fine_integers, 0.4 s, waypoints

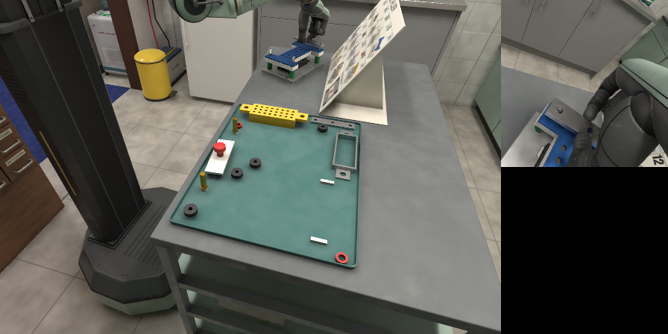R 520 530 956, -2 -1 -100, 34 94 -1, 9, tips 22 37 129, 24 74 130, 8 54 76, -13 52 67. Camera 703 -604 1370, -24 70 -68, 94 34 1
52022,53021,95649,-5414,-30790,131,850,2196,3654,12880,2371,7412,13046,796,5418,7562,-1344,5173,6718

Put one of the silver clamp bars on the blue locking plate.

52060,52982,94155,-5406,-30793,123,0,2284,5234,12091,2636,5931,12241,798,5420,7552,-1343,5182,6721
